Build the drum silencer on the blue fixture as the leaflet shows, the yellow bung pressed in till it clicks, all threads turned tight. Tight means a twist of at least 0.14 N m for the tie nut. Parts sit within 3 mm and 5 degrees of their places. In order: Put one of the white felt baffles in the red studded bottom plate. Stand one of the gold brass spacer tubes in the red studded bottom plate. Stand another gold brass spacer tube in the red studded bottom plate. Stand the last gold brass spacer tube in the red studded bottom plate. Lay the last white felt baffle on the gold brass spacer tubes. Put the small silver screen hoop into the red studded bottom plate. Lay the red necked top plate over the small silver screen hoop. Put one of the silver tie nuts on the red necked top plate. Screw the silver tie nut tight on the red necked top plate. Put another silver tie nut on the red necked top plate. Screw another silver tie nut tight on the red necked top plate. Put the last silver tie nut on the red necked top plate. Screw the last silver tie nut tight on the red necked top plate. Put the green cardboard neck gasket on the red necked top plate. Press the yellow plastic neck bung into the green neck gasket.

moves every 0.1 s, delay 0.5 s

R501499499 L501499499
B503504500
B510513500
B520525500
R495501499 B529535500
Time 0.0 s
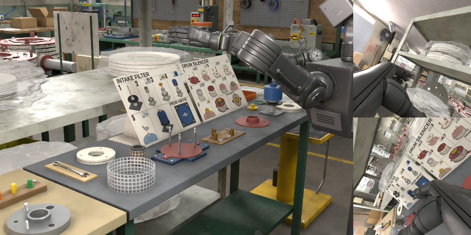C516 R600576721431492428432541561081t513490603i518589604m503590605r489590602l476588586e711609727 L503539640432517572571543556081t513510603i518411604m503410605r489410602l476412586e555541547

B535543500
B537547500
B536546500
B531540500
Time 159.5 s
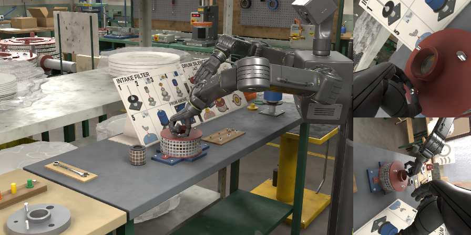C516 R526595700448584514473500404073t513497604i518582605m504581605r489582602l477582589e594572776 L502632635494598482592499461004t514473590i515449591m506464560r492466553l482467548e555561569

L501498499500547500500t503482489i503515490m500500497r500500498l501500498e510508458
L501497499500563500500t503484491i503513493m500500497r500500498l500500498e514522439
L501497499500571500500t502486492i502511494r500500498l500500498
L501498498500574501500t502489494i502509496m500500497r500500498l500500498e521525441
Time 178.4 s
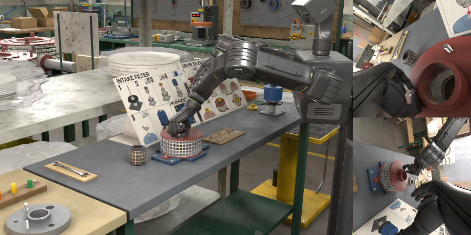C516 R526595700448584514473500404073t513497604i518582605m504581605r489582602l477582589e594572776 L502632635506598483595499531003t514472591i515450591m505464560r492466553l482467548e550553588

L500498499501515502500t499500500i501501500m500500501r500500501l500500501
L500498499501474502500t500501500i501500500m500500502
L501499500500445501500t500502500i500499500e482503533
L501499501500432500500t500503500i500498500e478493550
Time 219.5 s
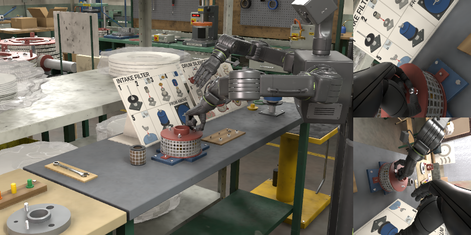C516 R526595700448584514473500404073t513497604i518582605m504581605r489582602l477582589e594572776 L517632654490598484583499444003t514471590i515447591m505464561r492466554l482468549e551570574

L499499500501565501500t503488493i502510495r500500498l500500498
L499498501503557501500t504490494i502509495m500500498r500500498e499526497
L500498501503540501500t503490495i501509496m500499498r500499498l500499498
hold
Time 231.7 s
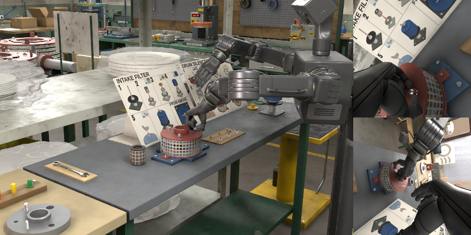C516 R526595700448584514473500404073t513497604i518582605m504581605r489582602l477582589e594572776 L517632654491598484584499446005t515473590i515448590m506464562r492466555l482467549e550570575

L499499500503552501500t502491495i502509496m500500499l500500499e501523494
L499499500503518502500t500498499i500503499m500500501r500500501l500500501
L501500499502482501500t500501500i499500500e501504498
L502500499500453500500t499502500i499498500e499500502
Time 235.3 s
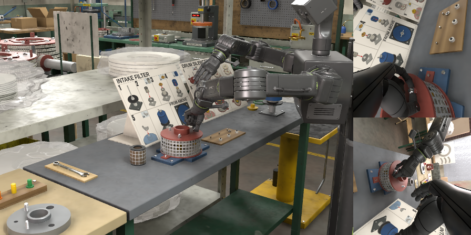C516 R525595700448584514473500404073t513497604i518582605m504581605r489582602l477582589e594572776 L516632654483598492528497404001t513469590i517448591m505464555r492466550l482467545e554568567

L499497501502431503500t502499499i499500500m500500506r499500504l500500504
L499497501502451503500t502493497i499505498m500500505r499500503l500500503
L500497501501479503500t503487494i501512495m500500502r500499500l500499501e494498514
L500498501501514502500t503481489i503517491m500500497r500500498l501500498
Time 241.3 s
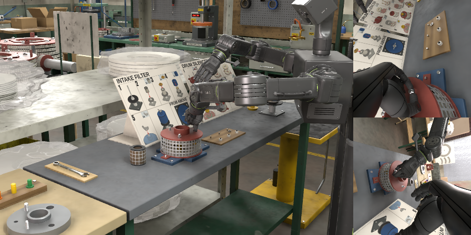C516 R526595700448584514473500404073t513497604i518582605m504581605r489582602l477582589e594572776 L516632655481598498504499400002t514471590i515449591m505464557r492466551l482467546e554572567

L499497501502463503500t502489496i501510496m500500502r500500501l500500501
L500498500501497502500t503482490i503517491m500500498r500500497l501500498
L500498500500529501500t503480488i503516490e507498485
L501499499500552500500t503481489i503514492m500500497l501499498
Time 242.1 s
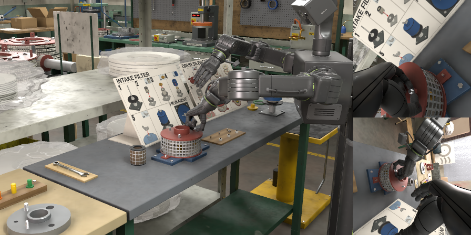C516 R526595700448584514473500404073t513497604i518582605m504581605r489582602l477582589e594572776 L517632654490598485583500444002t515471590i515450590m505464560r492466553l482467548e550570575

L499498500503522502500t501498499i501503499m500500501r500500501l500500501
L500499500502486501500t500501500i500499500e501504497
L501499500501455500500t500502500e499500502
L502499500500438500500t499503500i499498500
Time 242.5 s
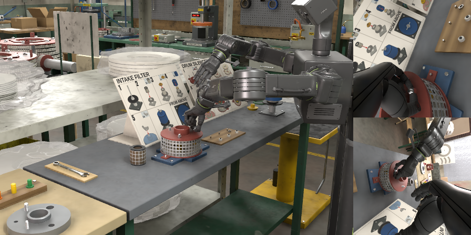C516 R525595700448584514473500404073t513497604i518582605m504581605r489582602l477582589e594572776 L517632654484598491534497406001t514470590i515448591m505464557r492466550l482467545e553568568

L501498501501429501500
L500498501502427503500t501499500m500500505r500500504l500501504e484504533
L499498501502443503500t501495498i500504499
L500497501502466503500t502489495i502510496m500499501r500499501l500500501
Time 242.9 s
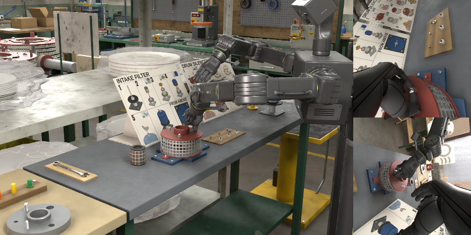C516 R526595700448584514473500404073t513497604i518582605m504581605r489582602l477582589e594572776 L516632654482598496513499401003t514471590i515447591m505464557r492466551l482467546e554571567

L500498500501501502500t502483491i503515492m500500498r500500498l501499498
L501499500500532501500t503481489i503515491m500500497e508497484
L501499500499554500500t503482489i502513492m500500497r500500498l501499498
L501499499500566499500t504484491i502512494r500500498l500500498
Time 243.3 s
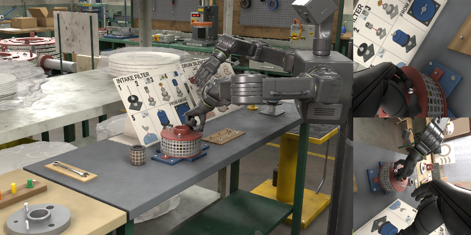C516 R526595700448584514473500404073t513497604i518582605m504581605r489582602l477582589e594572776 L517633654489598485574498433005t514472590i515446591m505464560r492467553l482467548e552572571

L501499499500569500500t503487492i500510495m500500497r500500498l500500498
L500499500502568501500t504489494i499509496r500500498l500500498
L499498500503549502500t502494497i500506497m500500499r500500499l500500499
L499498500503513501500t500499500i503502499m500500501r500500501l500500501
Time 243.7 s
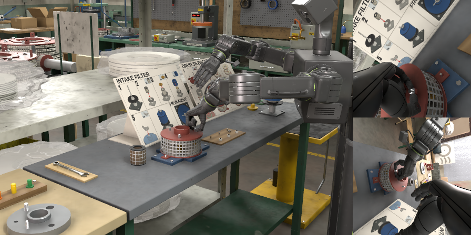C516 R526595700448584514473500404073t513497604i518582605m504581605r489582602l477582589e594572776 L516632654488598486575500434002t514471590i516449590m505464558r492466552l482467547e551572573

L501499500502478501500t499501500i502500500m500500502
L502499500500451500500t499502500i501499500e498494505
L502499501501437500500t499503500i500498500
L501498501502429501500i501499500
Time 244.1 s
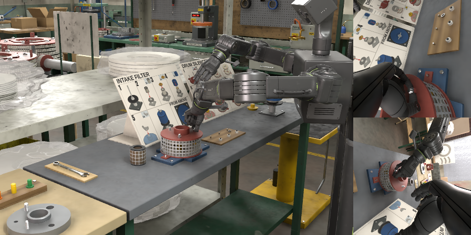C516 R526595700448584514473500404073t513497604i518582605m504581605r489582602l477582589e595572776 L516633654482598494514497401001t513470590i515448591m505464555r492466550l482466545e554570567

L499498501502429503500t502500500i498499500m500500505r500500504l500501504e484503534
L499498501502447503500t502494498i498504499m500500504l500501503
L500498501501472503500t503487494i500511495m500500501r500499501l500500501
L500498500500507502500t503481489i502517491m500500497r500500498l501500498e502495496
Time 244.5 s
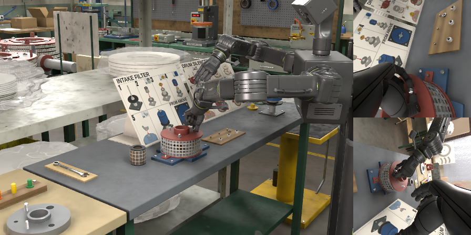C516 R526595700448584514473500404073t513497604i518582605m504581605r489582602l477582589e595572776 L517633654483598492531497405004t513471590i517447591m505464557r492466551l482466546e554569567

L500499500500537501500t504480488i503515491
L501499499500556500500t504482490i502513493m500500497r500500498l501499498
L501499499500565499500t504484491i501511494m500500497r500500498l500500498
L500499499501566500500t503486492i502510495r500500498l500500498
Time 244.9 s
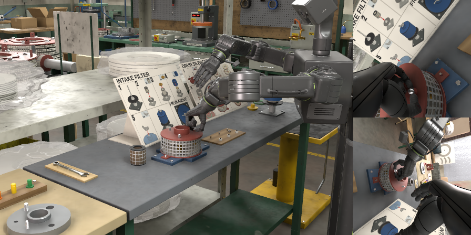C516 R526595700448584514473500404073t513497604i518582605m504581605r489582602l477582589e594572776 L517632654491598484583499444003t514471590i516448590m505464561r492466555l482467549e550571574

L499499500502565501500t503489494i502509496m500500497r499500498l500500498
L499498501503546502500t502494497i501506498m500500499r500500499l500500499e500521496
L500498500502511501500t500499500i500501500m500500501r500500501l500500501
L501499500501475501500t500501500i500499500m500500502e500502500
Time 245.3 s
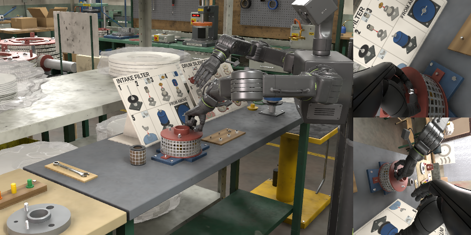C516 R526595700448584514473500404073t513497604i518582605m504581605r489582602l477582589e594572776 L517632654486598488560499420002t513470590i515449590m505464557r492466552l483467546e552569571

L502500500500449500500t499502500
L502499501501435501500t500503500i500498500
L501498501502428502500t500502500
L499498501502430503500t501499500i499500501m500500506r500500504l500500504e484505533
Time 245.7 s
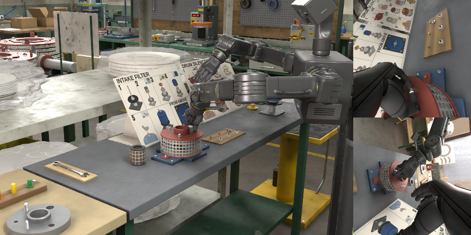C516 R526595700448584514473500404073t513497604i518582605m504581605r489582602l477582589e595572776 L516632655481598498504499400002t514470590i515449591m505464554r492466550l482467545e554570567

L499498501502449503500t502492497i500507498m500500505r500500503l500500503
L499498501501476503500t503484492i502513494m500499501r500499500l500499500
L500498500501511501500t504480488i504517490m500500497r500500498
L500498500500539500500t504481489i503513492r500500498e510493480
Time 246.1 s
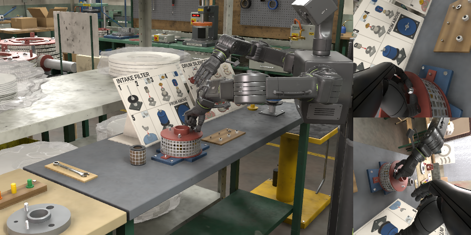C516 R526595700448584514473500404073t513497604i518582605m504581605r489582602l477582589e594572776 L517633654485598488549497413005t513472590i515446591m505464556r492466551l482467546e554571568

L501499499500558500500t504483490i503512493m500500497r500500498l500500498
L501499499500567500500t503485492i502510495r500500498
L500499499501569501500t503487493i502509496m500500497r500500498l500499498
L499498500502567501500t503490494i502509496r500500498
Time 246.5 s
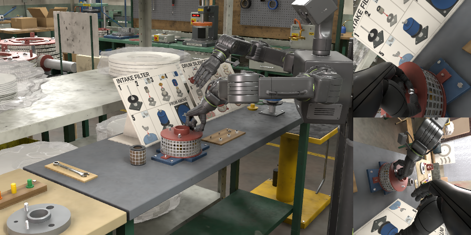C516 R526595700448584514473500404073t513497604i518582605m504581605r489582602l477582589e594572776 L517632654490598484585500447002t513471590i515450590m505463560r492466553l482466548e550572575

L499498501503553501500t503491495i502508496m500500498r500500498l500499498
L500498501503534501500m500499498r499499498
Lt502492496i500507497
Li500507497m500499499l500500499
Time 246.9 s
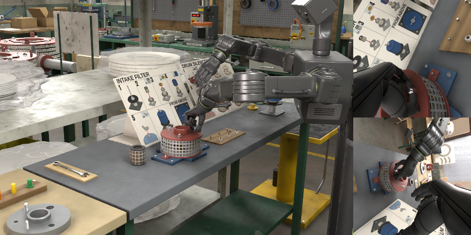C516 R525595700448584514473500404073t513497604i518582605m504581605r489582602l477582589e594572776 L517633654485598490543497410001t513469590i515448591m505463556r492466550l482466546e553570569

Lt502493496r500499499
Li501505497
Lt502494497i501505498r500499499
Lt501495497i501504498
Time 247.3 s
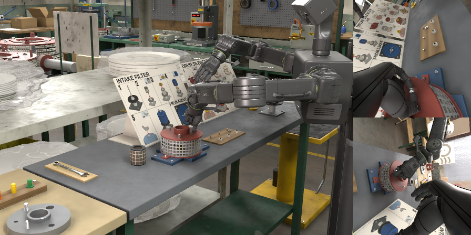C516 R526595700448584514473500404073t513497604i518582605m504581605r489582602l477582589e595572776 L516633655482598501491499400002t514469590i516448591m505463553r492466548l482465544e554573567

Lt500498499i500502500
Lt499500500i499500500
Lt500501500i500499500
Lt501502500i500498500
Lt501502500i500498500
hold
Lt500502500i500500499m500500501r500501501l500500501
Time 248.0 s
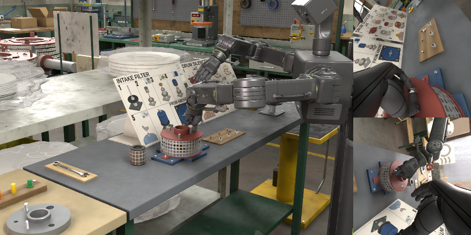C516 R526595700448584514473500404073t513497604i518582605m504581605r489582602l477582589e594572776 L516632655481598502488500401003t514470591i515448591m505462553r491464547l481465543e553574567

L501499500500499500500i500501500m500501505l500501503
L501499499500487500500t500502500i500500501m500500505r500501505
L501500499500469500500m500500505r500501504l501501504
L502500499500452500500i500499500m500500505l500500503e501485501
L503499500500439500500t500501500r500500502l500500501
L502499501501431501500l500500501
L501498501502427502500r500500502
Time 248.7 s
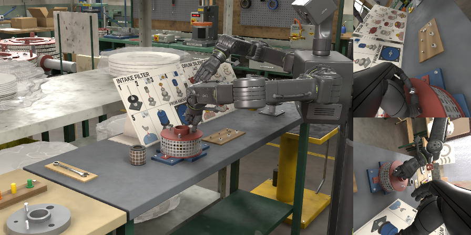C516 R526595700448584514473500404073t513497604i518582605m504581605r489582602l477582589e594572776 L516632655481598502488500401007t514474591i515446591m505463554r492465548l481465544e553574567

L499498502502433503500t500496500i499499501m500500501r500500503l501501503e484501534
L499498501502454503500t501492497i501506498m500501500r500500502l501501501
L500498501501483503500t502483491i503515492m500500498r500500499l501500499
L501499500500517502500t504478485i505521486m500500497
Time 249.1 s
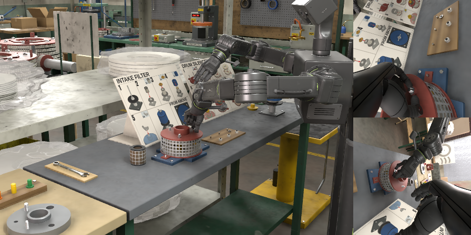C516 R526595700448584514473500404073t513497604i518582605m504581605r489582602l477582589e594572776 L516633654482598494519498402008t514475591i515446591m505463560r492466552l481466547e554570567

L501499500500543501500t503479486i503517489r500500498l501500498
L501500499500560500500t503478486i502518489m500500497r500500498l500500498
L501500499500566500500t503480487i503517489r500500498
L500500499501566500500t503483489i503515491m500500497r500500498l500500498
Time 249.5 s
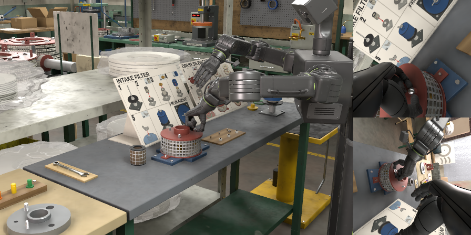C516 R526595700448584514473500404073t513497604i518582605m504581605r489582602l477582589e594571776 L517632654491598484582499443005t515472590i515447591m505463562r492466555l482467550e550570574

L499500500502563501500t503488492i502512494e502517494
L499499500502536501500t501494497i501506498m500500499
L500500500502500501500t500501500i499500500m500500502r500500501l500500501e501506497
L502500499501466501500i499499500m500500502e501501498
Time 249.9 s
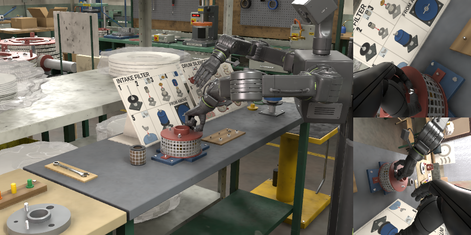C516 R526595700448584514473500404073t513497604i518582605m504581605r489582602l477582589e595571776 L517632654486598487563499422002t514470590i515449590m505463559r492466552l483467547e552569570

L502500500500443500500t500502501i499498500
L501499500501432501500t500503500i500498500
L500498501502426502500e486504527
L499498501502435503500t501497499i499502500m500500505r500500504l500500503
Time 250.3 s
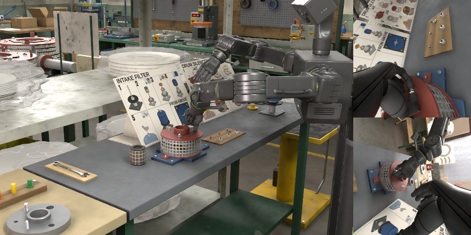C516 R526595700448584514473500404073t513497604i518582605m504581605r489582602l477582589e595572776 L516632655482598498504498400002t514470590i518449591m505463556r492466550l482467545e554571567

L499498501502456503500t502488495i501509497m500500503r500500502l500500502
L500498500501487503500t503481490i503515492m500500499r500499499l501500500
L500498500500520501500t503479487i503516490r500500498l501500498e505496490
L500499500499546500500t503480488i503514492r500500498
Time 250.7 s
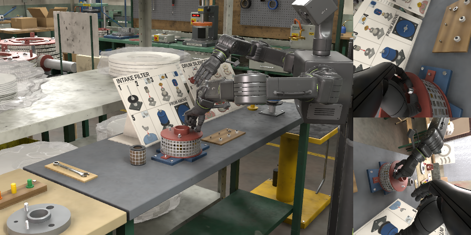C516 R526595700448584514473500404073t513497604i518582605m504581605r489582602l477582589e594572776 L517633654485598489545497411005t514472590i516446590m505463558r492466551l482467546e553571568

L501499500499562500500t503482489i503513492m500500497r500500498l500500498
L500500499500568500500t502485491i502511494r500500498
L500499500501568501500t502487492i502510495m500500497r500500498l500500498
L499498500503561501500t502491496i502508497
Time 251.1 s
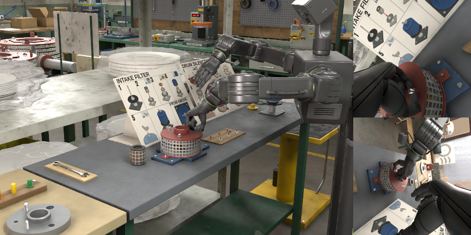C516 R526595700448584514473500404073t513497604i518582605m504581605r489582602l477582589e594572776 L517633654490598485585500447002t514471590i515449590m505463560r492466553l482467548e550572574

L499498501503529501500t501497499i501503499m500500501r500499500l501500500
L500499500503492501500t500501500i499500500r500500501l500500501
L502499500501460501500t500502500i499499500e500489502
L502499500500441501500t500503500i500498500
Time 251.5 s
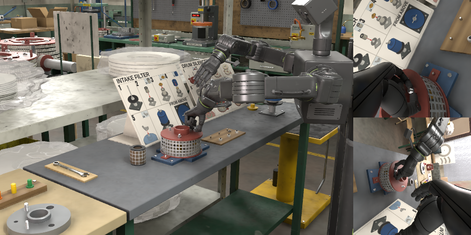C516 R526595700448584514473500404073t513497604i518582605m504581605r489582602l477582589e594572776 L517633654485598489546497411001t514470590i515448590m506463556r492466551l482467546e553570568

L501499501501431501500t500502500i500499500
L500498501502426502500t500501500i499498501m500500503r500500502l500500502e485504530
L499498501502438503500t501495499i500503500m500500505r500500505l500500504
Lt502487494i502511496m500500503r500500502l500500502
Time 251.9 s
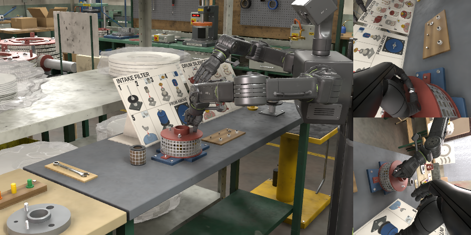C516 R526595700448584514473500404073t513497604i518582605m504581605r489582602l477582589e594572776 L516633654482598498506499400002t514470590i515448591m506463556r492466550l482467545e554571567

L500498501501494502500t503480488i504518490m500500498r499499499l500499499e498498505
L500499500500527501500t503478485i503517489r500500498
L500499500500550500500t503480487i503515491r500500498l501499498
L501499499500563500500t503482489i502513492m500500497r500500498l501499498
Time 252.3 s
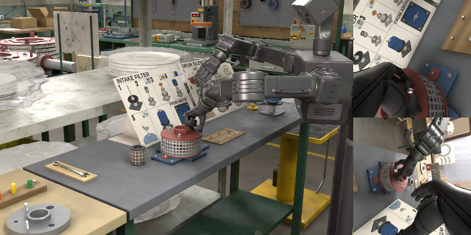C516 R526595700448584514473500404073t513497604i518582605m504581605r489582602l477582589e594572776 L517633654488598486565497424005t514472590i515446590m506463557r492466551l482467546e552570570

L501499500501566500500t503485491i501511494r500500498
L500499500501565500500t503488493i499509495m500500497r500500498l500500498
L499499500502561501500t504491495i498508497r500500498e500521496
L498498501503545501500t504492496i502508497m500499498r500499498l500500498
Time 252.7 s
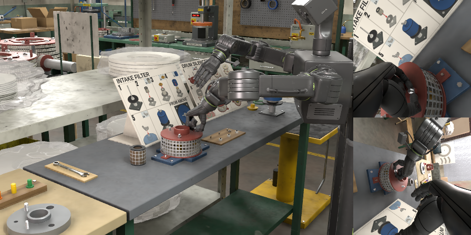C516 R526595700448584514473500404073t513497604i518582605m504581605r489582602l477582589e594572776 L517633654489598485581500441002t514470590i515449590m506463558r492466552l482466547e550570574

hold
L501499501i501507497
Lt501493496i500506497r499499499
hold
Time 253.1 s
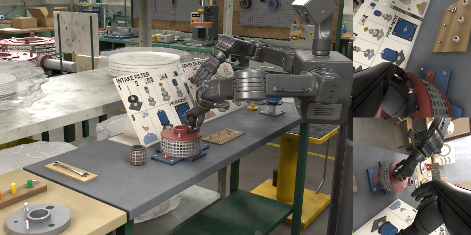C516 R526595700448584514473500404073t513497604i518582605m504581605r489582602l477582589e594572776 L517633654483598492527497404001t513469590i515447591m506463555r492466550l482465545e554568568

Lt501494497i501505498
Li501504498r500499499
Lt501495498i501503499
Lt500498499i500501499
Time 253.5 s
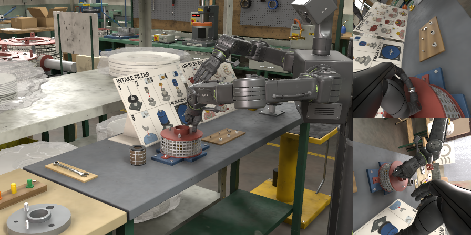C516 R526595700448584514473500404073t513497604i518582605m504581605r489582602l477582589e595571776 L516632655481598501490499401002t515469590i515448591m506462553r492465548l482465543e553574567

Lt500501500i500499500r500501500
Lt500501500
Lt500502500i499498500
hold
Li500499500
Li500501500
L501499499500497500500t500501500i500501500
L501499499500481500500t500502500m500501502r500500501l500500501
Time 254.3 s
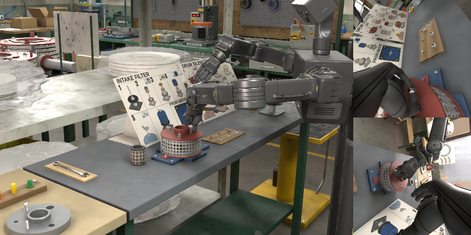C516 R526595700448584514473500404073t513497604i518582605m504581605r489582602l477582589e595571776 L516632655481598502489500401004t515471591i515447591m506462553r492464547l482465543e553574567

L501500499499463500500t500503500i500499500m500500505r500501503l501502502e502483499
L502500499499446500500m500500505l500502504e500491502
L503499500500435501500i500499501m500500505
L502499501502428502500r500500502
L500498501502426503500t500499500i499498501m500500504r500500505l501500504e485503530
L498498501502440503500i500500501m500500503
L498498501502463503500t501492497i501507498m500500501r500500502l500500501
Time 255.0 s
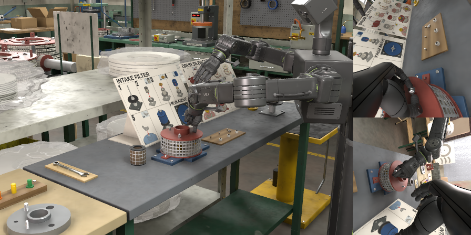C516 R526595700448584514473500404073t513497604i518582605m504581605r489582602l477582589e595571776 L516633654482598498503499400007t515474590i515446591m506463555r492465548l482466544e554572567

L500499500501498502500t502483491i503515492m500500497r500500498l500500498
L501499499500529501500t503477485i504521486m500500497e508496483
L501500499500553500500t503479487i503516490m500500497r500500498l501499498
L501500499500565500500m500500497r500500498l501499498
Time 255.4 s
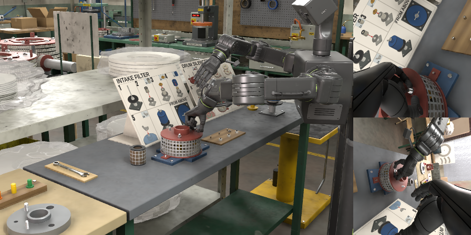C516 R526595700448584514473500404073t513497604i518582605m504581605r489582602l477582589e594572776 L517633654488598486566497425009t515475590i515446590m506463561r492466552l482467548e552572570

L501500499500568500500t503481488r500500498
L500500499501567501500t502483490i502515492m500500497r500500498l500500498
L499499500503559501500t502488493i502512494r500500498l500500498
L500499500504541501500t502490494i501510495m500500498r500500498
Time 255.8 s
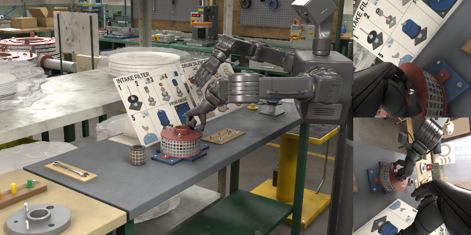C516 R526595700448584514473500404073t513497604i518582605m504581605r489582602l477582589e594572776 L516633654489598485580500440003t515472589i516450589m506463560r492466553l482467548e551572573

Lt501493496i499508496m500500498r500499498l500499498
Lt500494497i498506497
L501499500501504500500t501495497m500499498
L501500500500502500500t500496498i501505498r500499499l500499499
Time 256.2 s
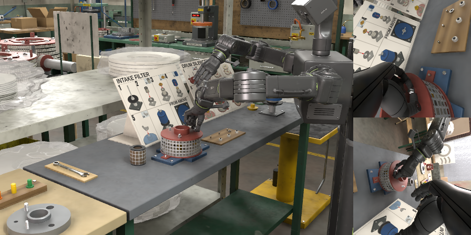C516 R526595700448584514473500404073t513497604i518582605m504581605r489582602l477582589e594572776 L516632654483598493524497403002t514470590i516449590m506463556r492466550l482466546e554570567

hold
Lt500494497i501507497
Lt500493497
Lt500496498i501504498
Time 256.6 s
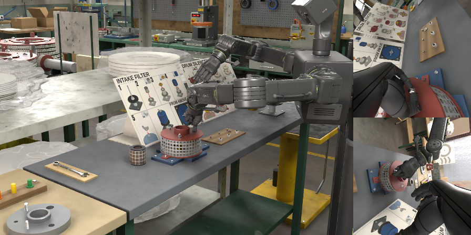C516 R526595700448584514473500404073t513497604i518582605m504581605r489582602l477582589e594572776 L516632655481598502490500401002t515470590i515449591m506463554r492465548l482466543e554574567

Lt500499500i500501500
Lt500501500i500499500
Lt500502500i500498500
Lt500503500i500498500
Li500498500
hold
Lt500502500m500501504r500502502l500501501
L501499500500493500500m500500505r500502505l500502505
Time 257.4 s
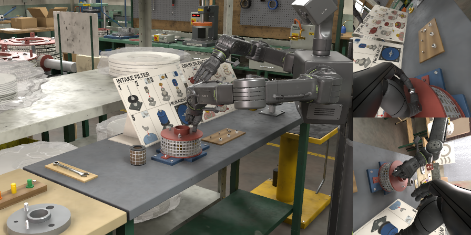C516 R526595700448584514473500404073t513497604i518582605m504581605r489582602l477582589e594572776 L516632655481598502488500401004t515472590i515448591m506462552r492464547l482465543e553574567

L501500499499477500500m500500505r500500504l500501503
L501500499499460500500t499501501i499500501m500500505r500500503l501502503
L503500500500449500500m500501504r500500502l501501502
L503499501501444501500m500501503l501501502e497485509
L502499501502441501500i500499501r500500502
L500499501502440502500l500500501
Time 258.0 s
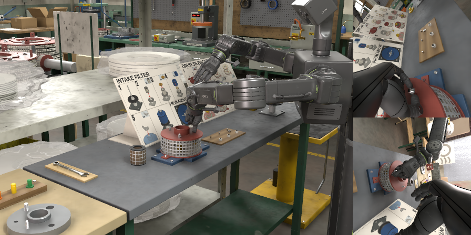C516 R526595700448584514473500404073t513497604i518582605m504581605r489582602l477582589e594572776 L516633655481598502489500401008t515475590i515446591m506463556r492466549l482466544e553574567

L500499501501439502500r500500502e485504531
L500499501501445502500t500496500m500500501l500499502e485498535
L500499500500461502500t501495500
L501499500l500500501
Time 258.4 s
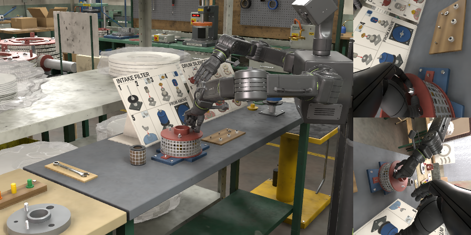C516 R526595700448584514473500404073t513497604i518582605m504581605r489582602l477582589e594572776 L517633654483598492534498406008t514476591i515446591m506463561r492466553l482468548e554568568

hold
Lt501495496i501507497m500500499r500500499l500500499
Lt502486491i503516491m500500497r500500498l500500498
Lt503479485i504521486r500500497
